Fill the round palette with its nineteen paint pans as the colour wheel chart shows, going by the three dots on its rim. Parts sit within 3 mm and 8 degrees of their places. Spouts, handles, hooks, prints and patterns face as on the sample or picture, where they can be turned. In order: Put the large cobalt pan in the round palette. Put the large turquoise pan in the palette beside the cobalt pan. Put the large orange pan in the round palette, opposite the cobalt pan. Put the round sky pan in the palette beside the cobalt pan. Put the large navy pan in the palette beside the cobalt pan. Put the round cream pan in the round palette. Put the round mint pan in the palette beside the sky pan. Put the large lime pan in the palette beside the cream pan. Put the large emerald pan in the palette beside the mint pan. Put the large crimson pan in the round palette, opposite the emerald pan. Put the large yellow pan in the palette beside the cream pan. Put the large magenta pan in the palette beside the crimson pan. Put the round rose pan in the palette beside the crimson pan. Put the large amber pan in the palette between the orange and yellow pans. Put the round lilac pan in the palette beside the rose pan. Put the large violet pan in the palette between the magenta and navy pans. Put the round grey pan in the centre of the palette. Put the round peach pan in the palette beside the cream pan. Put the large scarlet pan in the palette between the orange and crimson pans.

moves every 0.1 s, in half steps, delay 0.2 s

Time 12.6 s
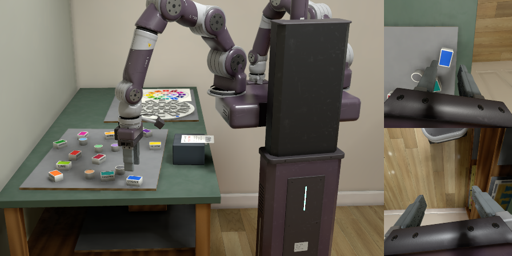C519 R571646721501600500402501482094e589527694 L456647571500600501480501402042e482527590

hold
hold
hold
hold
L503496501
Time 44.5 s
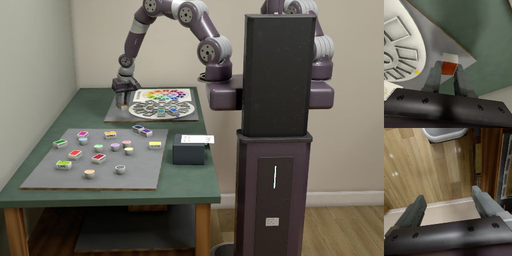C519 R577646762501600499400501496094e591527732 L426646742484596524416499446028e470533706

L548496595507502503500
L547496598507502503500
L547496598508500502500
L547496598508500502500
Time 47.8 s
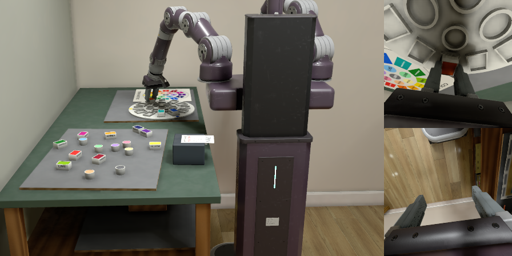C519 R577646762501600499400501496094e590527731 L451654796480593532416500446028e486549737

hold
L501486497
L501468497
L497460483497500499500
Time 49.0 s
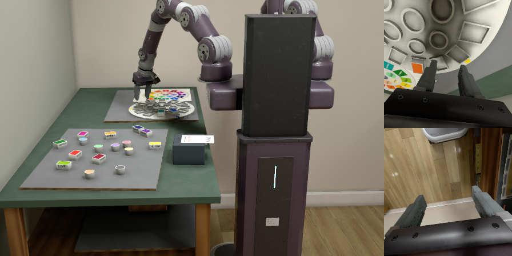C519 R577646762501600499400501496094e591527731 L442647772484595526415500447044e479536724

L463500399491500496500
L463500399491500496500
L463500399492500495500
L463500399492500495500
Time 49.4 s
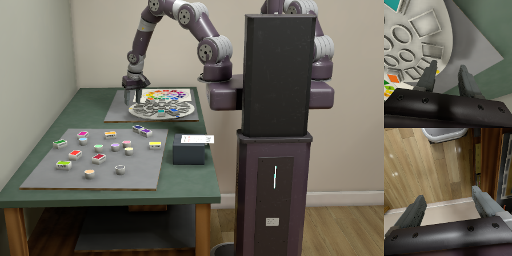C519 R577646762501600499400500496094e591527731 L433647750487597522415500447044e472533713

L463500396491500496500
L463498396492500498500
L464498400492500498500
L464500400491500496500
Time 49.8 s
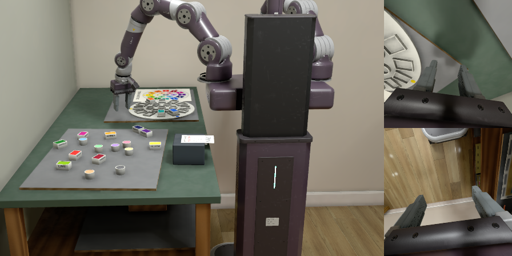C519 R577646762501600499400500496094e591527732 L425647728490598517415501447044e466532701

L463500399491500496500
L462498397491500496500
L462498397491500496500
L463498399491498496500
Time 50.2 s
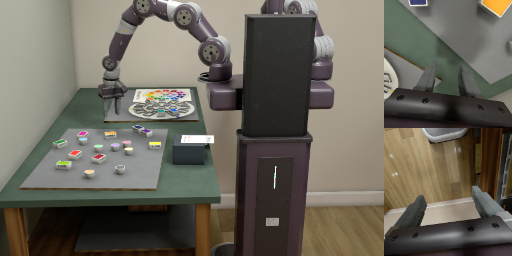C519 R577646762500600499400500496094e591528732 L417647707493599512415500447044e460533689

L463498399492498498500
L463498399492500498500
L462500397491500496500
L463502403491500496500
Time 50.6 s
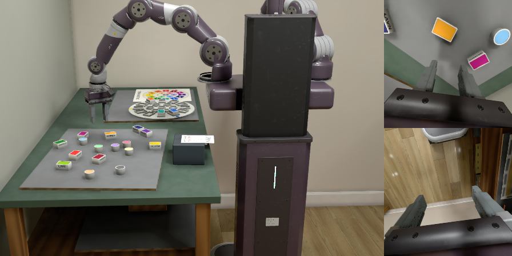C519 R577646762500600499400500496094e591528732 L407647682497600506415500447044e455537675

L468508415493500497500
L477516434495500499500
L488524465
L496520489
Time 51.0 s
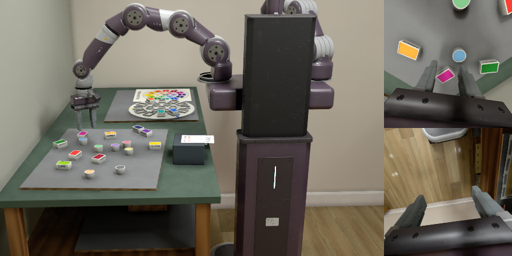C519 R577646762500600499400500496094e591528732 L400648664500600502415501447044e452542667

L501508497
hold
hold
hold
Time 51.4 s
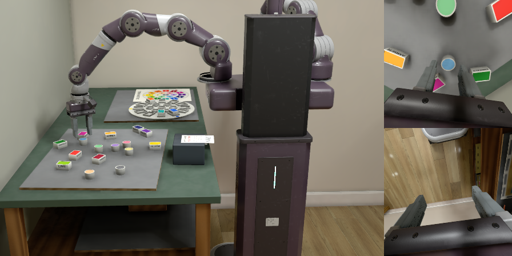C519 R577646762501600499400501496094e591527732 L399652660500600500415500447044e450547665

hold
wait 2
L501498502
hold
L502498499
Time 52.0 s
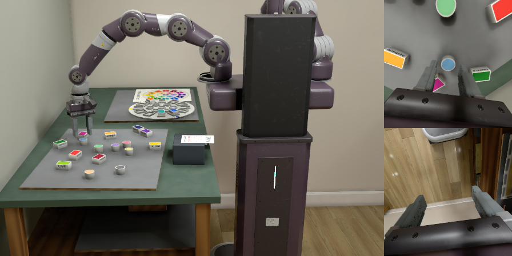C519 R577646762501600499400501496094e591528732 L399652660500600500415500447044e450547665

hold
L503500498
L502508496
L504518495
L504522495
L501520497
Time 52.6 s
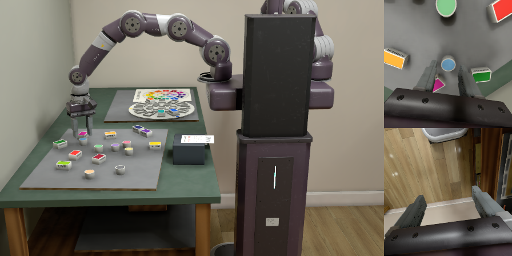C519 R577646762501600499400501496094e591528732 L399653660500600500415500447044e450548665

L502514499
L503508501
hold
L502498499
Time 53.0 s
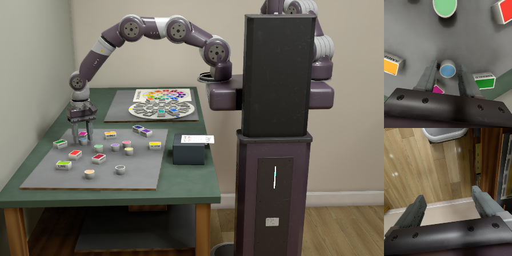C519 R577646762501600499400501496094e591528732 L399658659500600500415500447044e449551664

L502498499500500500482
hold
hold
hold
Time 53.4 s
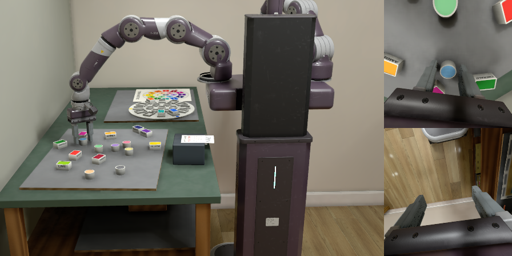C519 R577646762501600499400501496094e591528732 L399658659500600500415500447038e449551664

L502494499
L502484499500500500495
L503470501
L514452515
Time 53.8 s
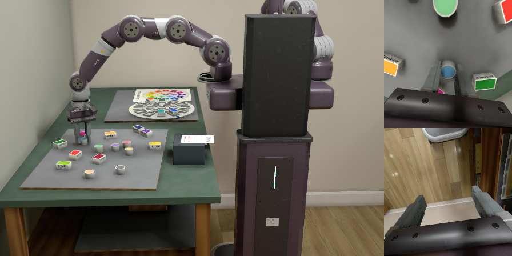C519 R577646762501600499400501496094e591528732 L399658659500600500415500447030e449551665

L528442532
L544456555
L560480576
Re499500498 L565494585e518460550
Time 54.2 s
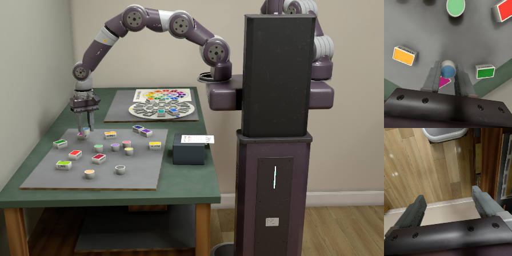C519 R577646761501600499400501496094e591528732 L403648665499600500415499447030e452542667

L566498587
L567498586
L568500587
L568498587
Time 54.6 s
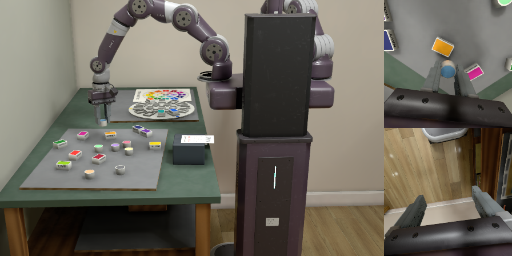C519 R577646762501600499400501496094e591528732 L416646683500600499415499447030e457533678

L567498586
L567500586
L567500586
L567498586
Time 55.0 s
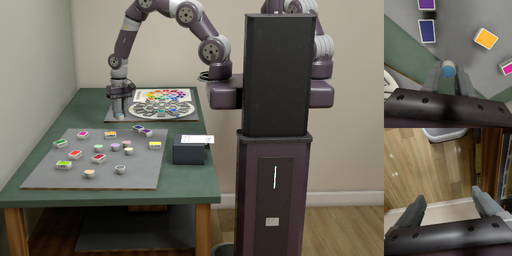C519 R577646762501600499400501496094e591528731 L431646702500600499415499447030e463528690

L570498586
L567498586
L567500586
L567500586
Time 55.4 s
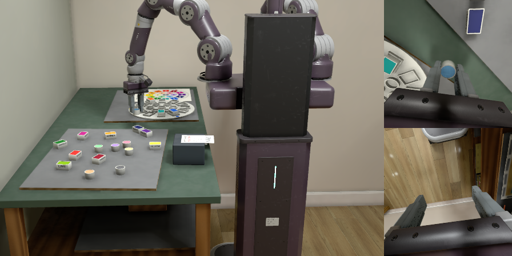C519 R577646762501600499400501496094e591528731 L445646721500600499415499447030e471526703

L567498586503500498500
L567498586
L567498586
L562498577
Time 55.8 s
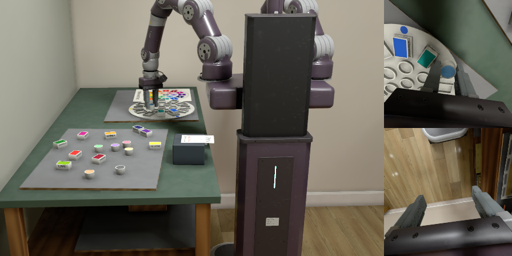C519 R577646762501600499400501496094e591528731 L459646740500600499415499447030e481527715

L556500571
L542512552
L527524533
L515524517
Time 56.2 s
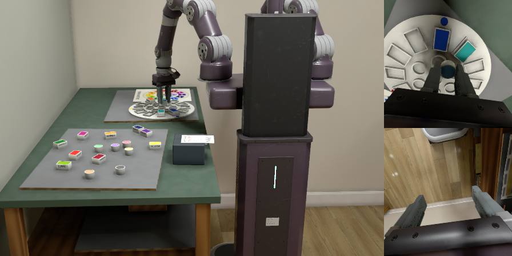C519 R577646762501600499400501496094e591527731 L471647757500600499415499447030e490529725

L506518506
hold
hold
hold
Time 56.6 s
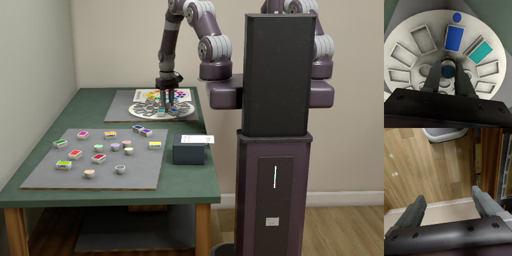C519 R577646762501600499400501496094e591527731 L474652760500600500415500447030e491534729

hold
L503502498
L504506495
L502508496
L500508500
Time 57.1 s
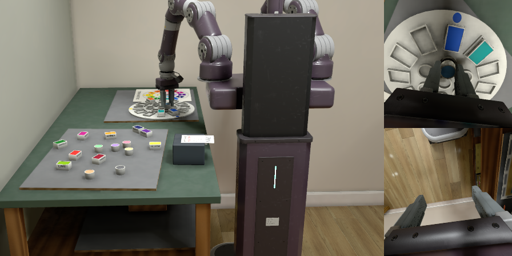C519 R577646762501600499400501496094e591527731 L474652760500600500415500447030e491534730

L500510500
L502512499
hold
hold
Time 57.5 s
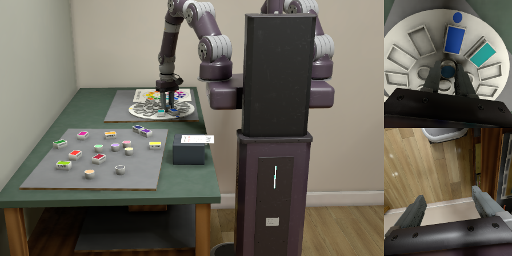C519 R577646762501600499400501496094e591527731 L474655760500600500415500447030e491536731

hold
hold
L502500499500500500510
L502500499500500500508
hold
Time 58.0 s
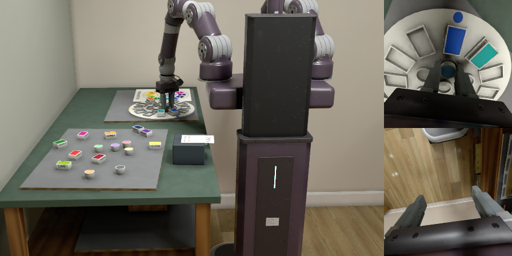C519 R577646762501600499400501496094e591528731 L474656760500600500415500447030e490537731

hold
L502484496
L502460496
L497454483
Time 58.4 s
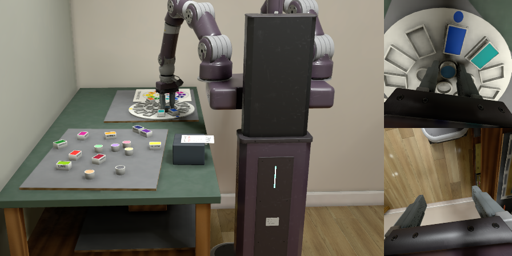C519 R577646762501600499400501496094e591527731 L474656760500600500415500447038e490537731

L486464462500498500500
L475478438500494500504
L468490419500492500500
L464496409498492501500
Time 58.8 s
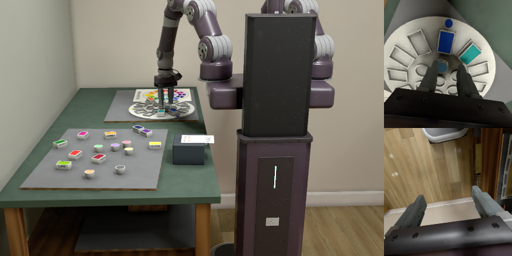C519 R577646762501600499400500496094e591527731 L472648755500600500416500446038e491530726

L465498407498494501500
L466498408498494501500
L464498409498492501500
L463500408498492501500
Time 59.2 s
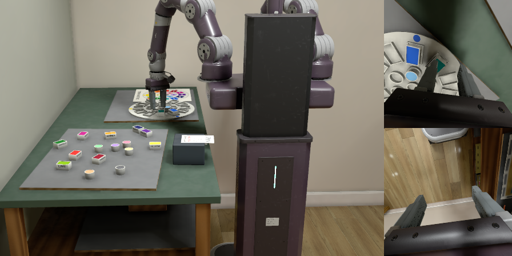C519 R577646762501600499400501496094e591528731 L464647735500600500419501441042e484525716

L464500405498492501500
L464498405498492501500
L462498406498492501500
L466502411498494501500
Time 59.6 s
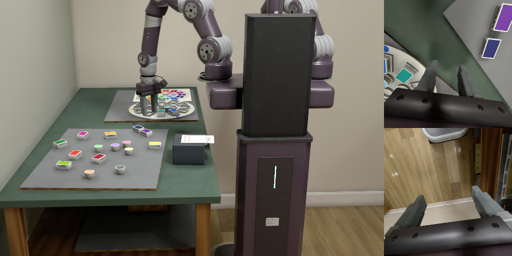C519 R577646762501600499400500496094e591528731 L456647715501600500423501436042e476524704

L471510420498494501500
L480518442
L490522471498498501500
L498518489
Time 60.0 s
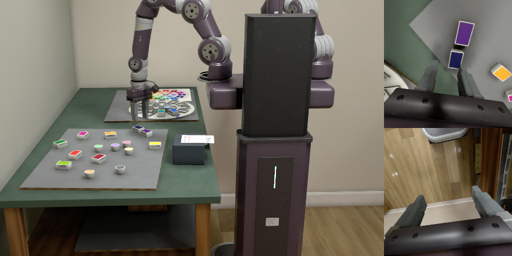C519 R577646762500600499400500496094e591528731 L449649697501600501426501433042e470524691

L501508497
hold
hold
L501506495500496500500
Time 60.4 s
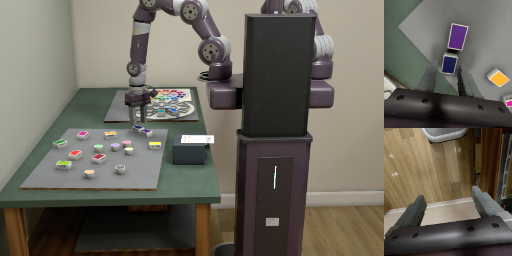C519 R577646762501600499400501496094e591528731 L448652695500600500426500433042e467527689

L500516493500494500500
L500522496
L499522498
L502514499
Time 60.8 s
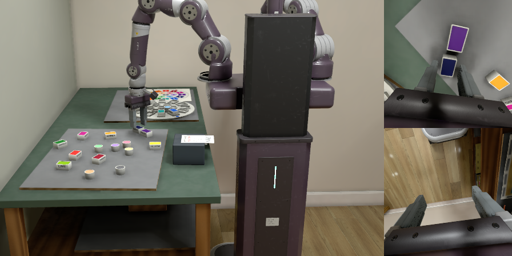C519 R577646762501600499400501496094e591528731 L448655695500600500428500431042e466529689

L503506498
hold
hold
L502498499501500502482
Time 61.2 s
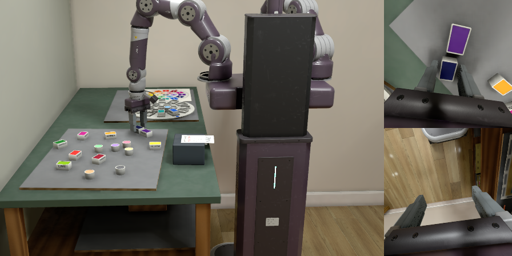C519 R577646762501600499400501496094e591528731 L448658695500600500428500431042e464532690

hold
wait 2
L502496499500500500495
L502484499
L503470501
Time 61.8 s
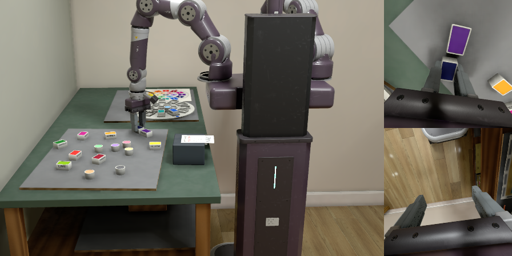C519 R577646762501600499400501496094e591528731 L448658695500600500428500431028e464532690

L512452512500498500500
L524442528500494500500
L539458554500492500500
L553482578502490499500
